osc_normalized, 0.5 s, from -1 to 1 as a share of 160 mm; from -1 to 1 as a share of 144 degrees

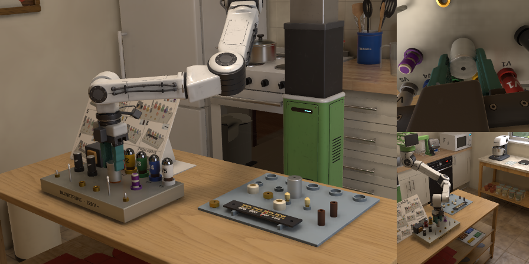R 802 -117 97, 0 0 -100, -2 -100 0, 38. Base. Camera 1754 1078 608, -71 -65 -27, -66 75 -5

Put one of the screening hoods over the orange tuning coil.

[-0.006, 0.003, -0.063, 0.000, 0.000, 0.000, 0.40, 0.000, 0.000, 0.000]
